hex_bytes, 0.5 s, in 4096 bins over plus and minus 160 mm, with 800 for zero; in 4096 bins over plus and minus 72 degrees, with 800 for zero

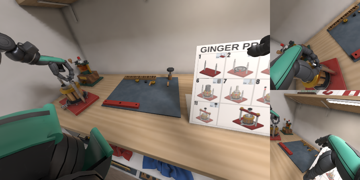R 191 92 99, -48 77 42, -13 -54 83, 96, tips 15 -12 123, 21 106 124, 4 106 125, -13 107 122, -28 104 102. L -381 160 418, -2 100 7, -31 6 -95, 10, tips 15 -36 123, 24 -61 124, 6 -60 124, -10 -43 56, -22 -42 51. Base. Head 46 26. Camera 364, -10 57 81, 99 17 0

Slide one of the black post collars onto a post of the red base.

80080080080080080000080080080080080080080080080080080080080080080080480B8A47FB7F3801FFF7FB8BB83B81079881880179A82B800800800800800800800800800800800
